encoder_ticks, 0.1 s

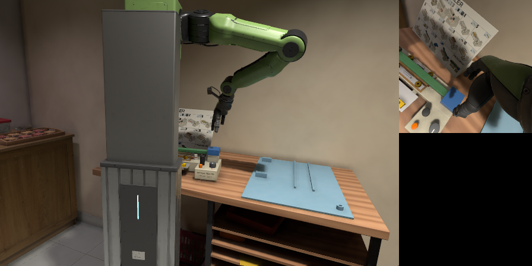R joints -64 73 144 -43 71, 211 -239 1030, -13 13 -98, 98 13 -12, 79, tips 15 0 124, 24 93 126, 6 94 126, -10 40 66. Torso joints 903. Base. Camera -925 -273 1235, 98 9 -20, 10 -99 4
1325,2884,3683,1561,2860,79,15,0,124,24,93,126,6,94,126,-10,40,66,903,0,0,2048

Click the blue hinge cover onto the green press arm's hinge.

done
